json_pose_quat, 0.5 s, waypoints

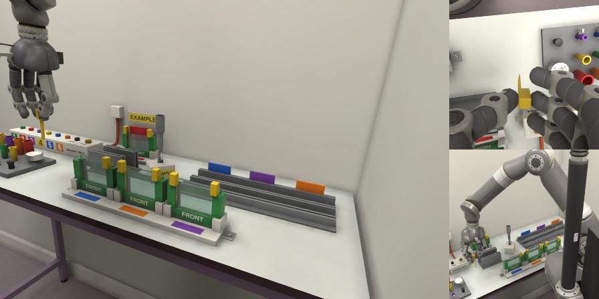R 367 484 190, -1 12 -99, -13 98 12, 11, tips 0 -18 176, 30 15 178, 0 16 179, -30 15 178. Camera 120 -325 328, 76 58 -30, 62 -78 7
{"arm": {"position": [0.367, 0.484, 0.190], "rotation": [0.001, 0.068, -0.996, -0.060], "gripper": 0.011, "thumb": [0.000, -0.018, 0.176], "index": [0.030, 0.015, 0.178], "middle": [0.000, 0.016, 0.179], "ring": [-0.030, 0.015, 0.178]}}

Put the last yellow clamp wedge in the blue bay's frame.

{"arm": {"position": [0.359, 0.407, 0.195], "rotation": [0.031, 0.483, -0.874, -0.053], "gripper": 0.000, "thumb": [0.000, -0.016, 0.176], "middle": [0.000, 0.013, 0.177]}}
